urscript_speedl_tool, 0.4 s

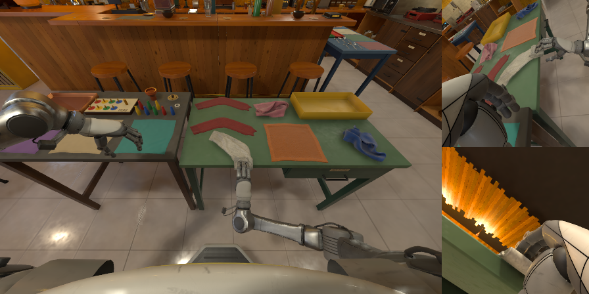R 96 637 382, 7 25 97, 2 -97 25, 69, tips 12 9 134, 25 94 135, 6 94 135, -12 93 131. L -342 415 330, 0 100 0, -87 0 -50, 69, tips 12 -8 134, 25 -94 135, 7 -93 135, -11 -94 131. Base. Head 0 50. Camera 1415, 0 77 64, 100 0 0

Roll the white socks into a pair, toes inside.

speedl(in_tool([0.002, -0.001, -0.002, -0.16, -0.03, 0.01]), a=5) # right
rq_move(106) # right
set_thumb([0.000, 0.013, 0.000]) # right
set_index([0.000, -0.007, 0.000]) # right
set_middle([0.000, -0.002, 0.000]) # right
set_ring([0.000, -0.008, 0.000]) # right
speedl(in_tool([0.000, 0.000, 0.000, 0.00, 0.00, 0.00]), a=5) # left
rq_move(85) # left
set_thumb([0.000, 0.000, 0.000]) # left
set_index([0.000, 0.000, 0.000]) # left
set_middle([0.000, 0.000, 0.000]) # left
set_ring([0.000, 0.000, 0.000]) # left
set_base([0.000, 0.000, 0.000])
set_head([0.00, 0.00])
